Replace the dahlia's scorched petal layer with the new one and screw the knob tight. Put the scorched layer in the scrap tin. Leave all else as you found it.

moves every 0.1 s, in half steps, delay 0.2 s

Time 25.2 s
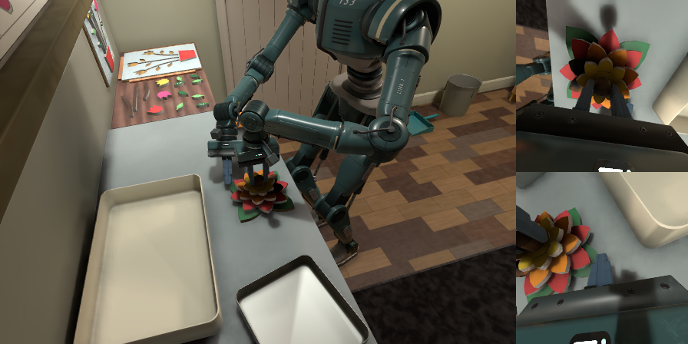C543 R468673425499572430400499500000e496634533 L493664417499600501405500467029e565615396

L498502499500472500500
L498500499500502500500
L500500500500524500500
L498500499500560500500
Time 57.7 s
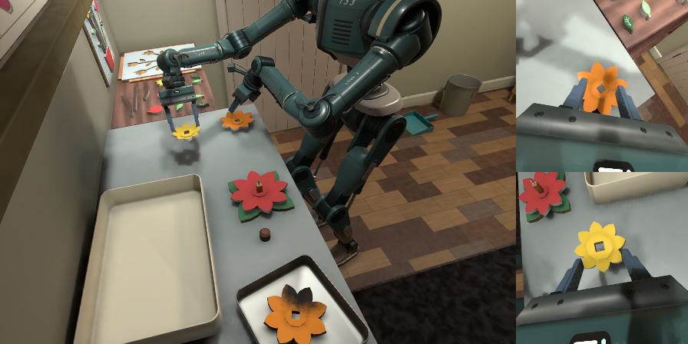C543 R432651469516581444404500472070e476618553 L471660513450582528550500587053e533622431

hold
L499510502
L498524506
L495540509
L494550510500502500500
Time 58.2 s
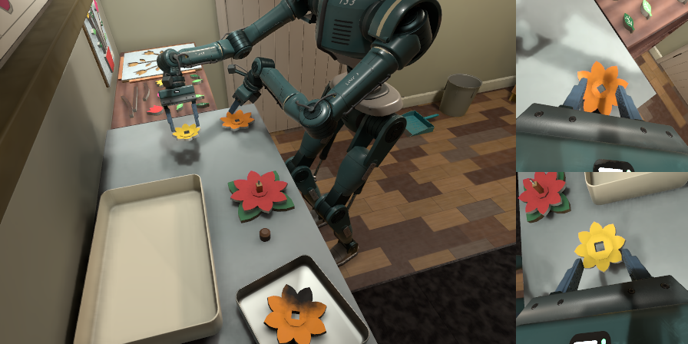C543 R432651469516581444404500472070e476618553 L471661513450582529550500587053e534622431

L495544509
L496532505
L499522502502500501500
L500518500
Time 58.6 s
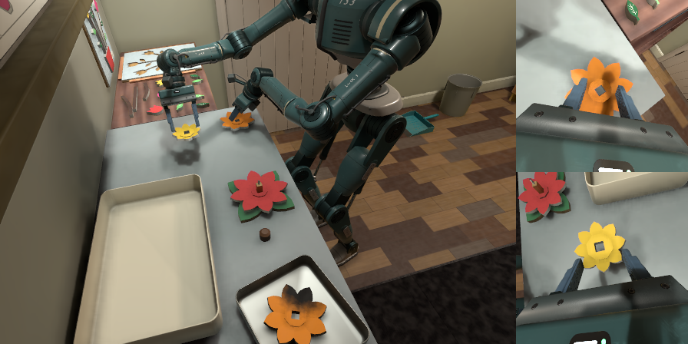C543 R432651469516581444404500472070e476618553 L470671515451582529551500586053e535626434

hold
L500502500
L500502500500500500497
hold
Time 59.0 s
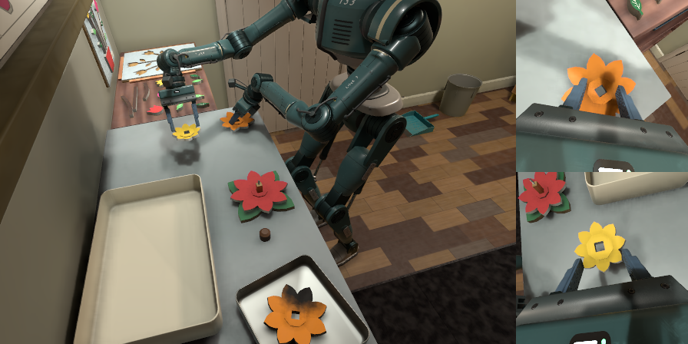C543 R432651469516581444404500472070e476618553 L470674515450581530551500586053e536628434

L501502498498500499497
hold
L500502500500500500497
hold
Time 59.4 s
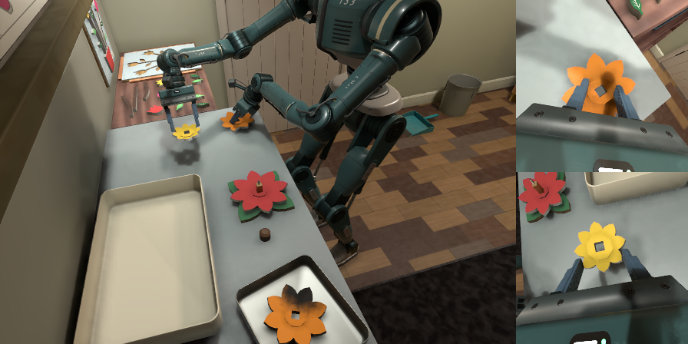C543 R432651469516581444404500472070e476618553 L470674515450581530551500586047e536628434

L498502499
hold
hold
L498488499
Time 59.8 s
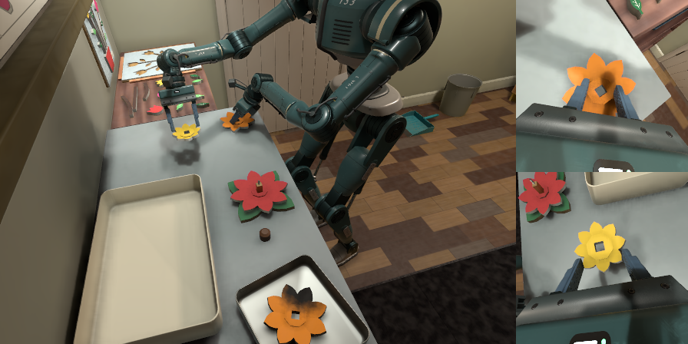C543 R432651469516581444404500472070e476618553 L470674515450581530551499586046e536628434

L498472499
L499444502
L502424501
L501414496e476460488
